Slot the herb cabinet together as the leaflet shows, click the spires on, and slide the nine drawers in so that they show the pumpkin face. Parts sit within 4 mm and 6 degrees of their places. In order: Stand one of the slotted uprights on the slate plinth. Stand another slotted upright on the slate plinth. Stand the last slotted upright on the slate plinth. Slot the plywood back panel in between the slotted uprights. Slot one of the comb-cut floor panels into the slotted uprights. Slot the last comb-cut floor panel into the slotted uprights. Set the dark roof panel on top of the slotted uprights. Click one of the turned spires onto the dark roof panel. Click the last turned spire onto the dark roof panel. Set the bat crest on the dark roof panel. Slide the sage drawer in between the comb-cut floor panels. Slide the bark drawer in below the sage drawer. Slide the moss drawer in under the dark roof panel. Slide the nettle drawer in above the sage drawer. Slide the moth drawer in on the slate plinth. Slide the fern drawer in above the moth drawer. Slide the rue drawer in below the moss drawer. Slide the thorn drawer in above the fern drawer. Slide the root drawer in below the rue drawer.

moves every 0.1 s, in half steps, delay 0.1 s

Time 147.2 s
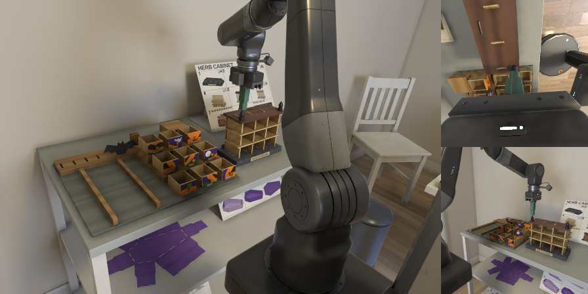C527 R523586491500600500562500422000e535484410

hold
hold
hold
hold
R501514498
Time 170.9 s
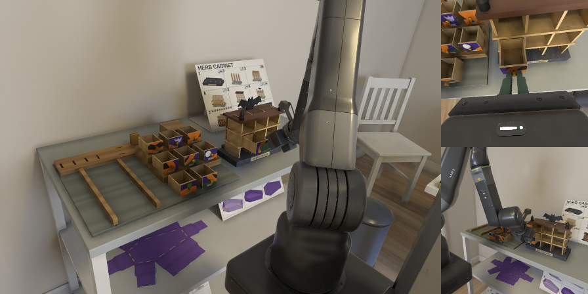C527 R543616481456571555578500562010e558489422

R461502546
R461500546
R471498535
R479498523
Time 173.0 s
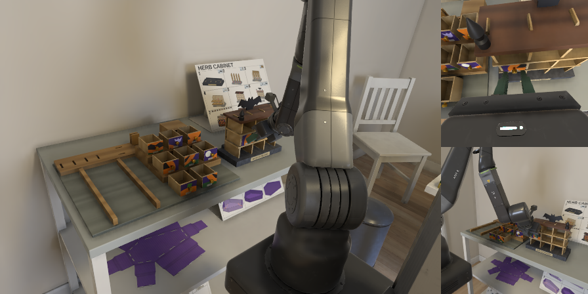C527 R534613491456571555578500562026e552490424

R488496461
R476508454
R461516440
R449520423
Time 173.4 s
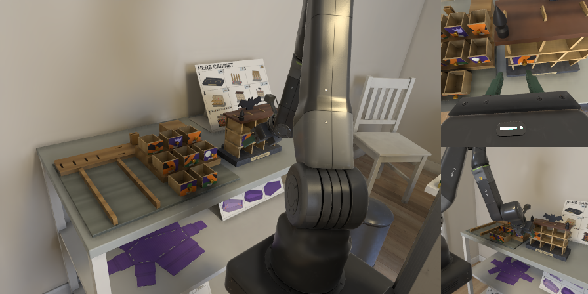C527 R531613482456571555578501562052e550487419

R443524413
R441526412
R443526413
R445524414500500500500
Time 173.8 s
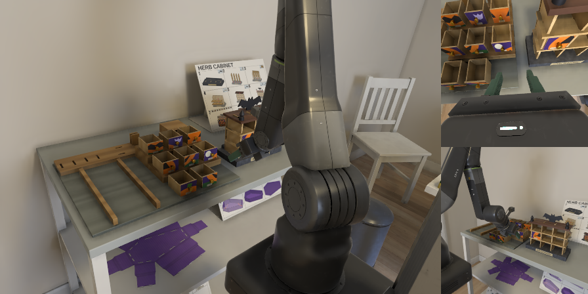C527 R519619464456571555578500562052e536487418

R445524414
R447524418
R458520432
R470514449500500500500
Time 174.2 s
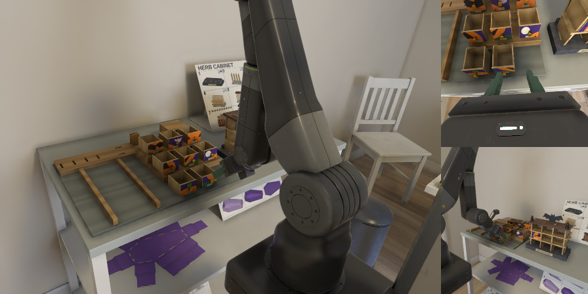C527 R508624447456571555578500562052e516491415

R485508472
R494502490
hold
hold
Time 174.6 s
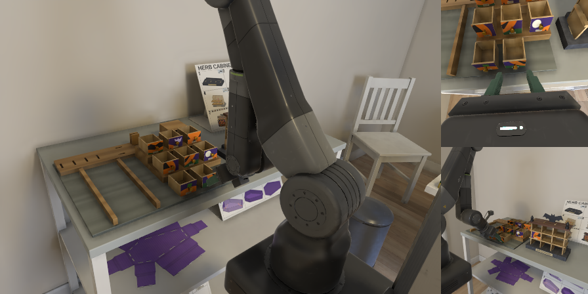C527 R504625442456571556579500562052e505495412

hold
hold
R502500501
hold
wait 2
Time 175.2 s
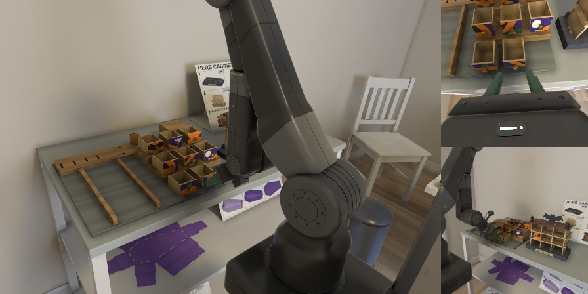C527 R505625442456571555578500562052e505495412

R496512509500500500470
R488524519
R485528521
R486524520
